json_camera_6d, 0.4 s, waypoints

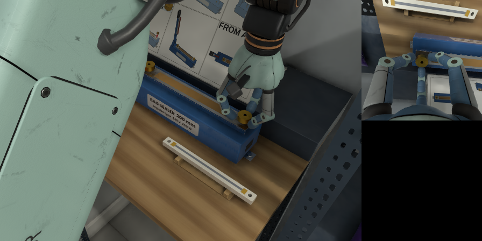R 126 -12 615, -4 72 69, -45 -63 63, 32, tips 0 -24 146, 21 12 147, -21 12 147. Base. Camera 517, 4 -72 -70
{"arm": {"position": [0.126, -0.012, 0.615], "rotation": [-0.894, 0.285, -0.345, -0.446, -0.632, 0.633], "gripper": 0.032, "thumb": [0.000, -0.024, 0.146], "index": [0.021, 0.012, 0.147], "middle": [-0.021, 0.012, 0.147]}, "base": [0.000, 0.000, 0.000]}

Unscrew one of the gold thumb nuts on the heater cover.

{"arm": {"position": [0.126, -0.012, 0.615], "rotation": [-0.888, -0.346, 0.304, 0.458, -0.601, 0.655], "gripper": 0.032, "thumb": [0.000, -0.024, 0.146], "index": [0.021, 0.012, 0.147], "middle": [-0.021, 0.012, 0.147]}, "base": [0.000, 0.000, 0.000]}
